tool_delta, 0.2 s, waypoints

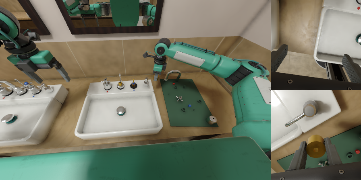R 143 427 465, 1 100 0, 28 0 96, 34. L -361 278 288, -1 100 0, 100 1 8, 110. Base. Camera 628, 0 77 63, 100 0 0

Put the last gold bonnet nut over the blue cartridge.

R592479470500501474490 L500500500500500500500 B500500500
